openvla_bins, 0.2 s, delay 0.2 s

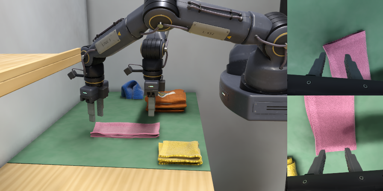R 30 54 1097, -1 95 31, 10 -31 95, 41. L -170 72 1086, -1 93 37, 43 -33 84, 40. Base. Camera 1192, -2 -97 -25

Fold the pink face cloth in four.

124 118 142 125 128 133 94 127 126 130 129 152 134 94 128 128 128
